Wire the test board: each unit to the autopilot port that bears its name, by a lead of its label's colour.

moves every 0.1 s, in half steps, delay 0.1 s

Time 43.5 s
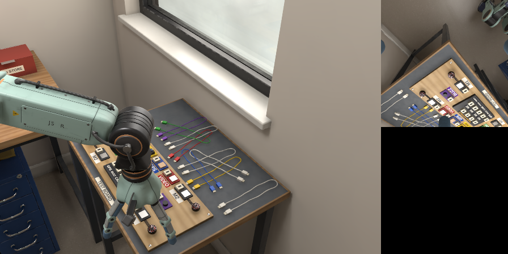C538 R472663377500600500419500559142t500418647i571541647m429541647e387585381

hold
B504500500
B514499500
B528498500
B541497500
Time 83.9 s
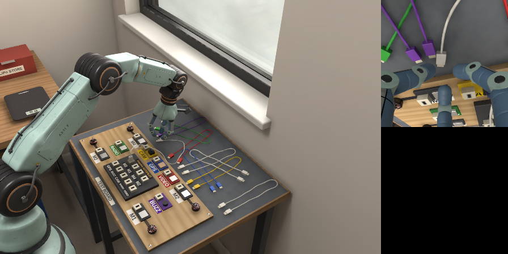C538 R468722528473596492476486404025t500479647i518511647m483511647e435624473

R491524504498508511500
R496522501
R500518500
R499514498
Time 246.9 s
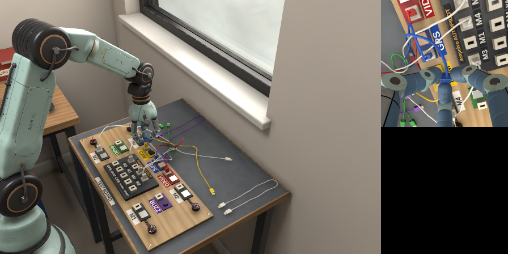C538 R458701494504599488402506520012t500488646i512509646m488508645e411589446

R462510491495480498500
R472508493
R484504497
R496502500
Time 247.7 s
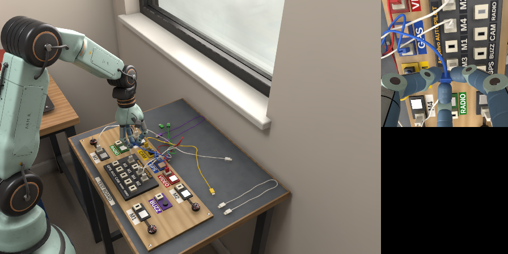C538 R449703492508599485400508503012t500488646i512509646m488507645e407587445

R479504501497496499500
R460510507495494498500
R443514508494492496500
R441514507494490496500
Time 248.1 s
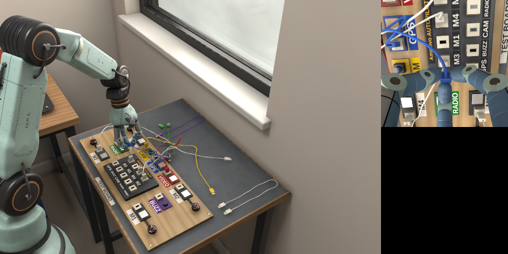C538 R442705493510598482401510499012t500488646i512509646m488507645e405587445

R446512505495492498500
R462508501496494500500
R477504502
R490502502
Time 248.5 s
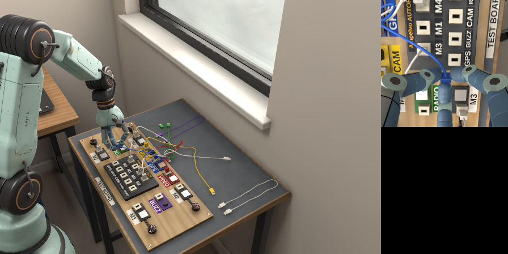C538 R432707493513597480401512493012t500488646i512509646m488507645e402587447

hold
hold
hold
R500506489499500498500
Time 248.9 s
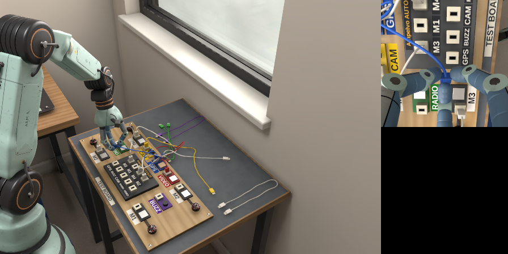C538 R431707494513597480401512493012t500488646i512509646m488507645e402587447

R503514475497500497500t500509495i488490493m509494494
R504528466495500498500t500509496i489491494m509494495
R505540468494500496500
R505540479494500496500m508495495
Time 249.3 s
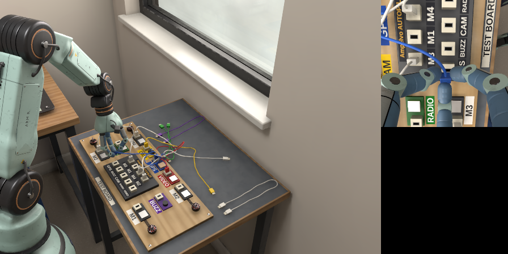C538 R432713487515596476401514492012t500487646i512509646m488507645e403588449

R500534489497500497500t500506497i493494496m505497497
R499524498
R500514500
R500508500
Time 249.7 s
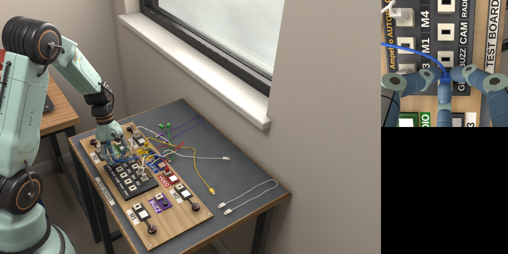C538 R433718486517595475401515492013t500487646i513509646m488507645e404589452

hold
R500502500t500508497i491494496
Rt500509496i490493495m505497497
Rm506497497
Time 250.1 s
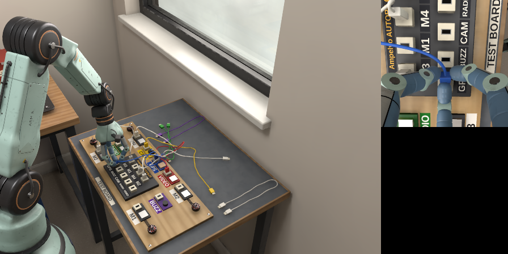C538 R433719486517595475401515492012t500487647i513508647m488507645e404590452

R499502503t500508496i490494495m505497498
R496500506t500507497i491494496m504498499
R495502508i492495496m503498499
R495504508
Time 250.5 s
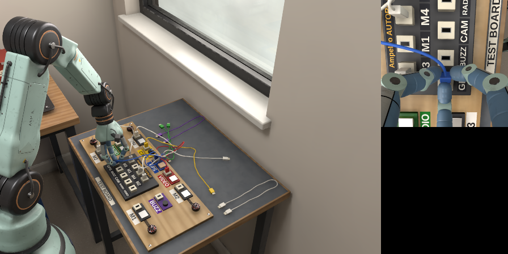C538 R432719487517595475401515492012t500487647i513509647m488507645e404590452

R496500508501498504500t500506497i493494496m502498498
R496498508505496509500m501499499
R496498508508494510500
R498498505508494510500i494495497m501500500
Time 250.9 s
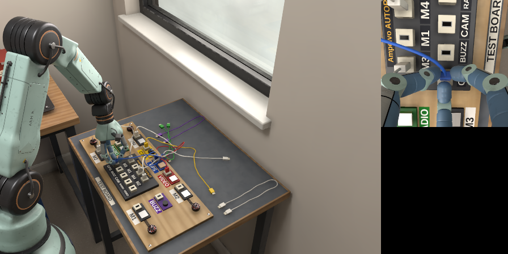C538 R431719488514596477401512490011t500487646i513509647m490506644e404590452

R498498505506496511500
R498498507507496512500
R498498507509496512500
R498498505508496510500
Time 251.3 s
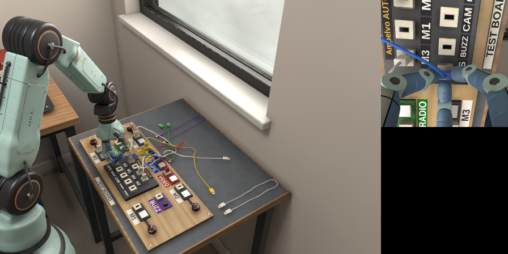C538 R431718489506598483401504487011t500487646i513509647m491506644e405589450

hold
hold
hold
R497500503502502499500t500509496i490492494m504497498
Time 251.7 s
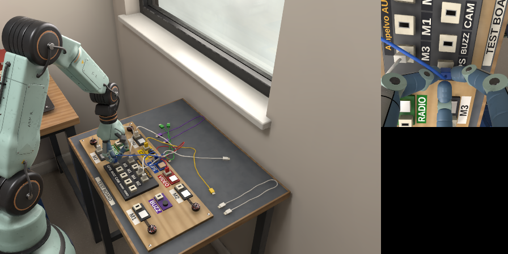C538 R431718490503599485401501486011t500487646i513509647m491506644e405589449

R495500504503504497500t500514493i484488490m510494494
R496504501503500497500i483488489m510494493
R499508498500496500500t500514492i484486489m507496495
R504510499493494511500m505497497
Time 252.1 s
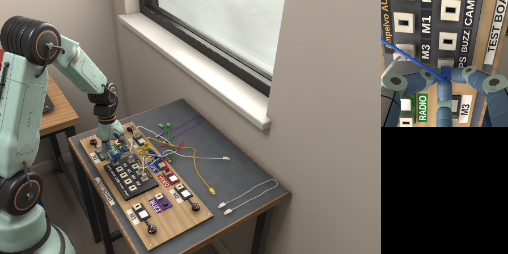C538 R430718490505599487401503486005t500488646i511510646m496502641e405588449

R505510502488492519500t500514493m504498498
R503510503491494516500
R500510500498496505500
R496508495507496489500
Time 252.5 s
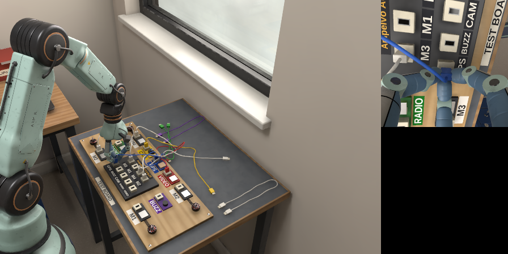C538 R431719490496598481402492482005t500489646i511510646m496502641e408591452

R492508495513496478500i486484490
R492510495517496472500
R492510496516496475500
R495510498511498485500
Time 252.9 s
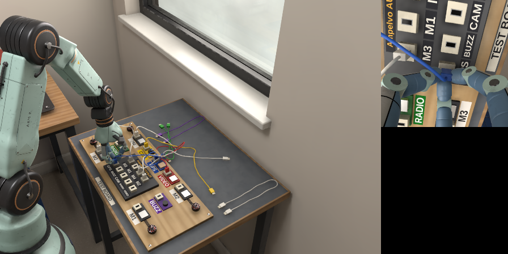C538 R430720490513599491403511479005t500488646i510510646m496502641e404588449

R498510501503500497500
R503512501493500511500i487483490m504499498
R505512502487500522500
R505512502486500520500
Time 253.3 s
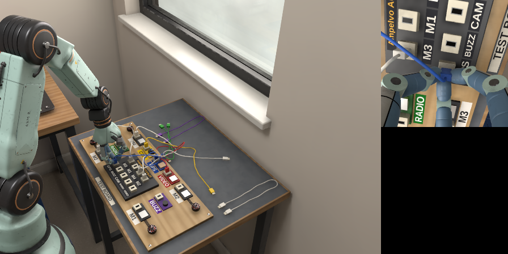C538 R430720490511599491403509479004t500488646i510510645m496502640e403587448

R503514501492500512500
R499514498503498497500t500514492i487482490m503499499
R499512496511500485500
R499512498
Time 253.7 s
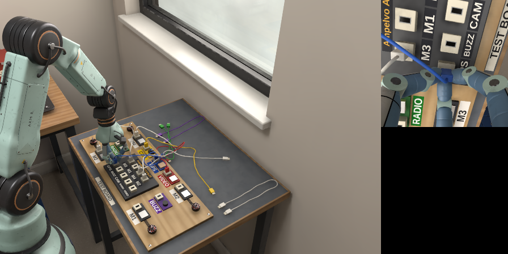C538 R430720490508599488403506478004t500489646i510510646m496502640e405589450

R500512500500500500500i488481489
hold
R502510499499500503500
hold
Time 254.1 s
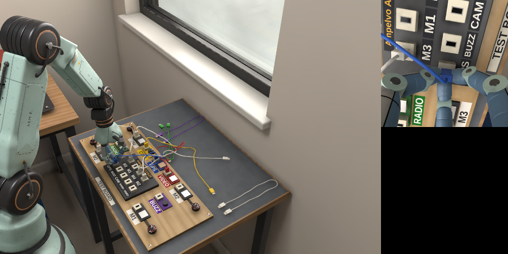C538 R430721490510599490403508479004t500489645i510510645m496502641e404588449

Ri489480490m502500500
Rt500511495i489488493
R499508498t500504498i497495498m501500500
R499504498t500499500i501500500m499500500
R500502500t500497500i503501500m497501500
R502500499
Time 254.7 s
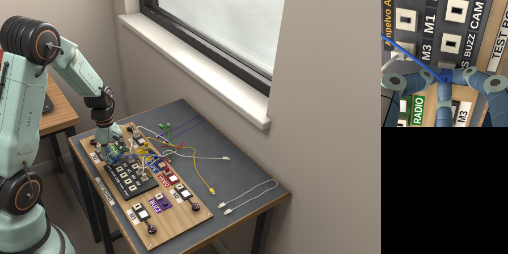C538 R430720490510599489403507479006t500487646i511511646m495503641e404588449

R501496497m499501500
R500492500
R500482500
R500472500i499499500
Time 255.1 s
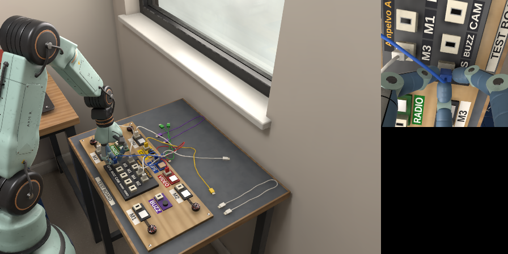C538 R430720490509599489403507479011t500485646i513512645m493504641e404588449

R499462503
R500454504t500498500i501499500m496502502
R512444498t500497501i502499501m494504504
R527438492501506502500i503499501m493504504
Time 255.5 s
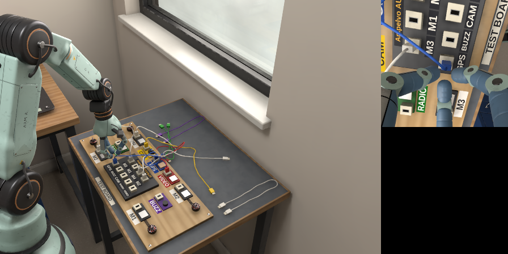C538 R430712490510599490403507479011t500485646i512511645m493504642e401585443

R538452488503526503500m494503503
R544472486506548504500t500499500i502499500m496502502
R546484485508558504500
R547490482508560504500
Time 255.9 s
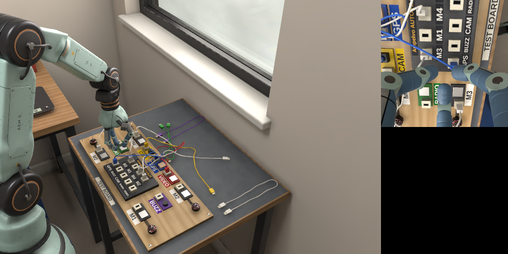C538 R437701488506599491400505498019t500482647i515510646m485508646e401582437

R549492484507560502500
R549494484507558502500
R548498484509558501500
R548498484508560499500
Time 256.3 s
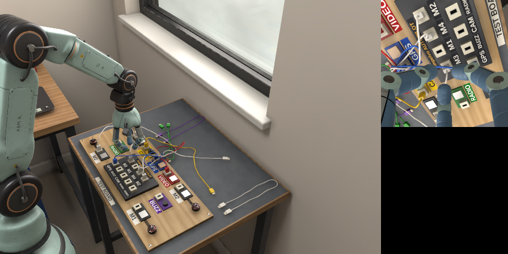C538 R448699485500600496410502543020t500482646i516509646m485509646e403583436

R547498482504558499500
R547500482502558499500
R548502484499558498500
R549502484499560498500
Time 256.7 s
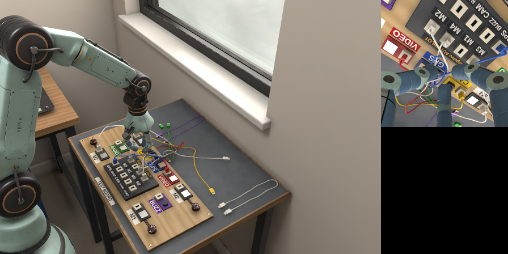C538 R458699481499600500437499578020t500482646i516509646m485509646e407584436

R549502484500560500500
R548502484500560500500
R548502486499558498500
R548504484499558498500
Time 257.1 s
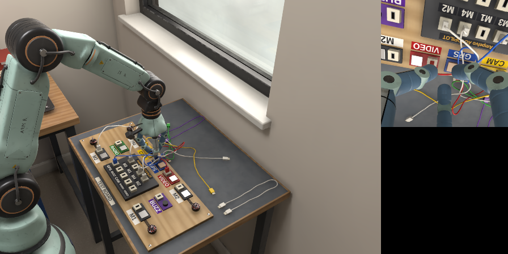C538 R469699478499600500479500598020t500482646i516509646m485509646e412586437

R547504482500558500500
R549504484500558500500
R548504486499558498500
R546506485500558500500
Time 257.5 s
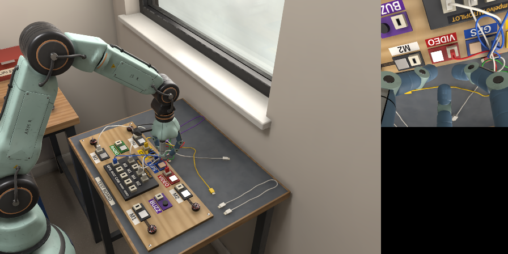C538 R481700474500600500529500596020t500482646i516509646m485509646e420589439

R547508482500560500500
R548508484500560500500
R548510484499558498500
R548512484499558498500
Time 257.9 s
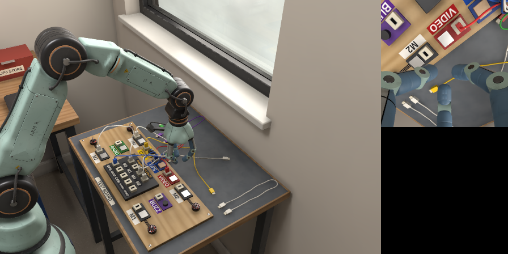C538 R490702471499600500564500577020t500482646i516509646m485509646e425592439

R546514485499560498500
R544514486499560496500
R544518486497558497500
R544520486497558497500
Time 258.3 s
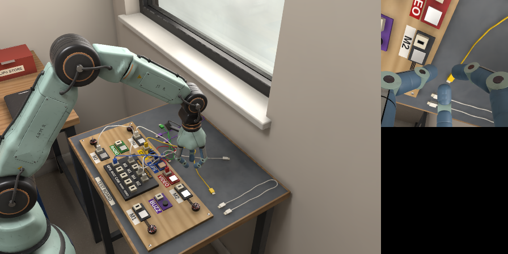C538 R501704467501600499591500540020t500482646i516509646m485509646e432596440

R542524486496558495500
R540528487496558495500
R536534488495560498500
R533538490495556498500
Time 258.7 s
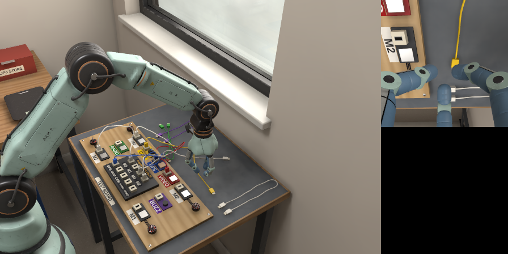C538 R510710464502600496600498497020t500482646i516509646m485509646e439602441

R527548492497542497500
R521554494497526499500
R513548495499512498500
R506534498499504498500
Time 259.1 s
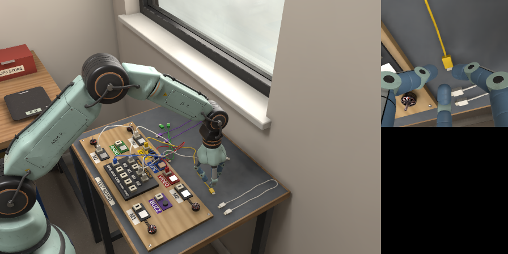C538 R516720463501600492593497464020t500482646i516509646m485509646e447611443

R499518498
hold
hold
hold
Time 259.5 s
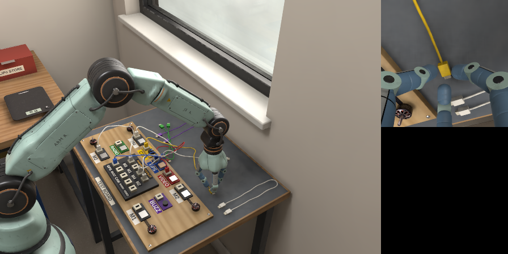C538 R517725462501600492593496463020t500482646i516509646m485509646e449613443

R498502501500488500500
R499504503500476500500
R499506503500474500500
R496506501500474500500
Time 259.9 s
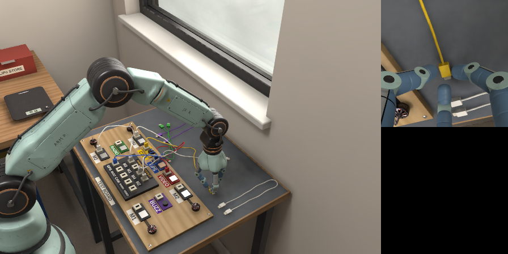C538 R517725462502600492596496474020t500482646i516509646m485509646e449613444

R496506501500472500500
R497506503500474500500
R499510503500486500500
R500514500
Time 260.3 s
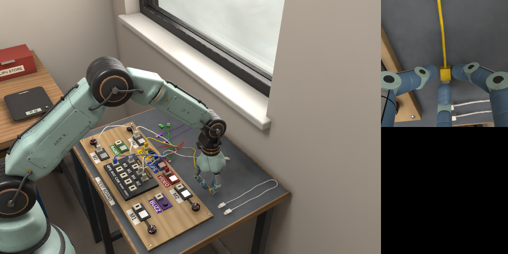C538 R516727463503600493600496491020t500482646i516509646m485509646e448613444

R501510497
R502504495
R502506493
R502506495m498501501
